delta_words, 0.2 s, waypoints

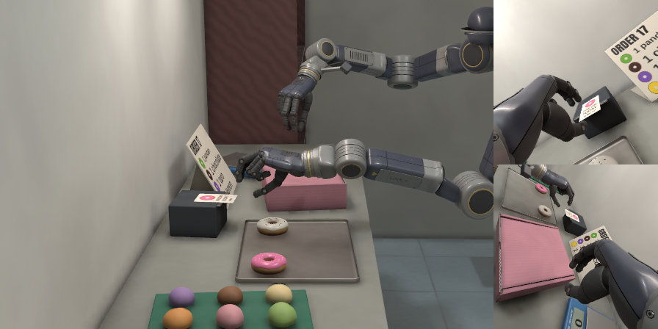R 121 457 2084, -12 98 -17, -58 -21 -79, 28, tips 15 25 124, 24 68 125, 7 69 125, -10 41 66, -22 39 59. L -6 507 1715, -69 71 12, 70 70 -12, 36, tips 15 -21 124, 24 -72 125, 6 -72 125, -10 -41 66, -21 -39 60. Base. Camera 618, -1 26 97, 100 2 0

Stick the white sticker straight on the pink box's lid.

R right 0t500500500i500500500m500500500r500500500l501500499 L left 11 down 14 away 3 tipleft 1t500500500i500499500m500501500r500500500l499500500 B500500500
